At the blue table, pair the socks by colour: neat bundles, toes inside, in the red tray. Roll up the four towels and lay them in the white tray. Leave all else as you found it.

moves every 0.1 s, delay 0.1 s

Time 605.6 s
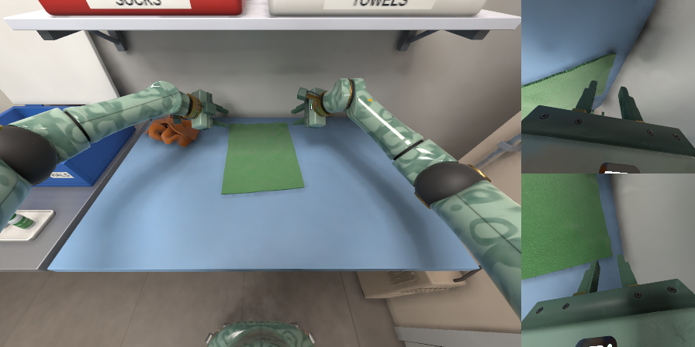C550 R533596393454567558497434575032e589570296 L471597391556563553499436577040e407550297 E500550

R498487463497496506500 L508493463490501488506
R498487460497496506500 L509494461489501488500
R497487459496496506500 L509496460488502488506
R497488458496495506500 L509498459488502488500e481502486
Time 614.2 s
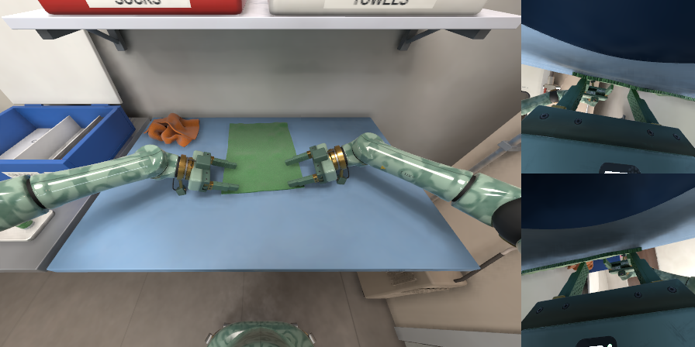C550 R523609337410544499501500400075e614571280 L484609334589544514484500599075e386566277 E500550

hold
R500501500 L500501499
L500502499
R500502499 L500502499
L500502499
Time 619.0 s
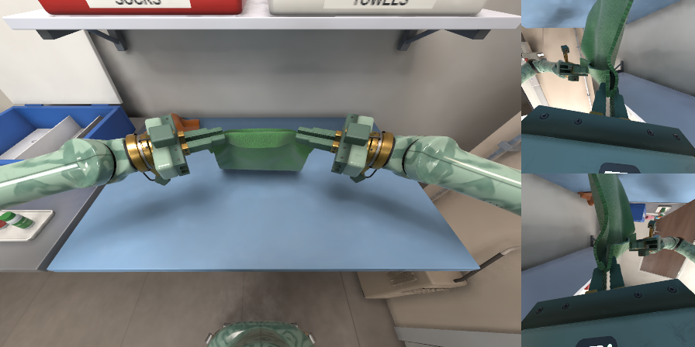C550 R522562325409506541463533413007e631560262 L483562324590506543461467586008e373555262 E500550

R499488490515504497500 L500489492515497503500
R500492493516504495500 L500493494516497505500
R500497496516502493500 L500497497516498507500
R500500499518501491500 L500499499518500509500
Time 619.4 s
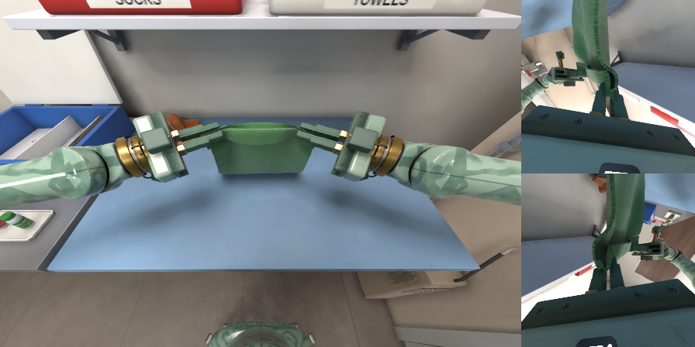C550 R522557322412500547461554426007e633546263 L483558322588500548460446574008e372549261 E500550

R500500499525500487500 L500500499525500514500
R500499499532500483500 L500500499532500518500
R500499499536500480500 L500499499536500520500
R500500500537500480500 L500500500536499520500
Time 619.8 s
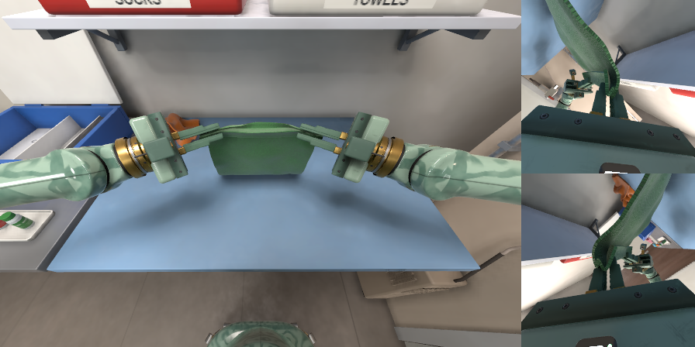C550 R522557322412500547475585453007e633544263 L483558321588500548475415547008e372546261 E500550

R500500500537500480500 L500499500537499520500
R500500499537500480500 L500499500537500520500
R500499499537500480500 L499499500536500520500
R501499500536500480500 L499500499536500520500
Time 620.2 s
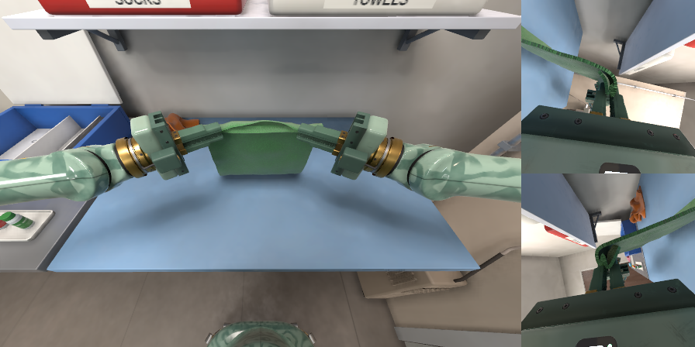C550 R521557321412500547503600505007e633541264 L483557322588500548503400495008e372543262 E500550

R501500500536499481500 L500500499537501520500
R501500499537498481500e500496500 L500499499537502519500
R501500500537498481500 L499499499537502519500
R500499500537498481500 L499499499537502519500
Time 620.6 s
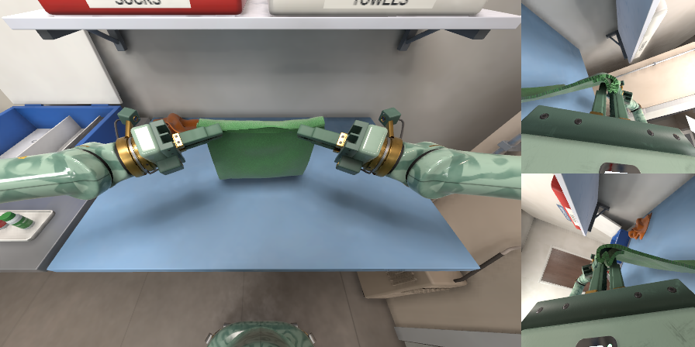C550 R521558321411500545528579555007e632539264 L483557321589500546528421445008e372542262 E500550

R500500499537498482500 L499500499537502518500e500498500
R501500499537498482500 L500500500537502518500
R501499500538498482500 L500499499537502517500
R501499500535498484500 L499499499535502516500
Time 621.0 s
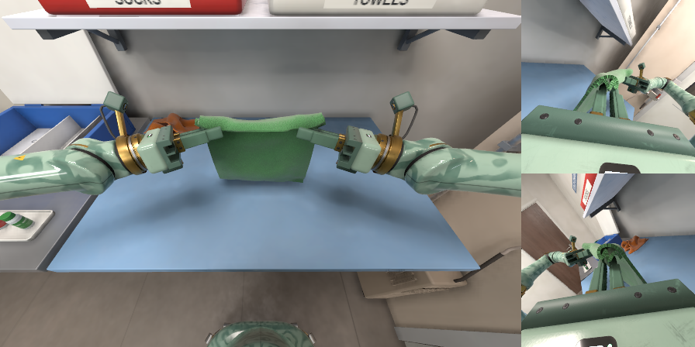C550 R521557322409500542540529587007e632539264 L483557321591500542541471413008e372542262 E500550

R501500499522498490500 L499500500522501510500
Re500496500 L499500500508500504500
hold
R500499499500500500500
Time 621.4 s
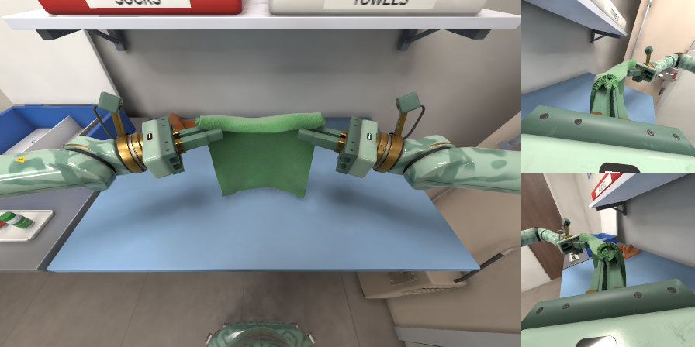C550 R522557322408500540540500592007e632539264 L483558321591500541541500409008e372542262 E500550

L500499499
hold
hold
hold
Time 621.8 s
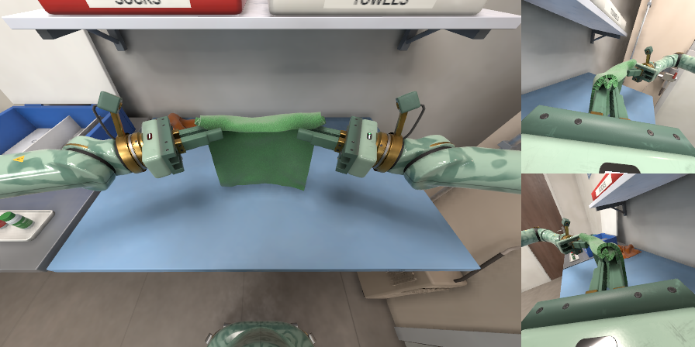C550 R521557322408500540540500592007e632539264 L483557321591500541541500409008e372542262 E500550

hold
hold
hold
hold
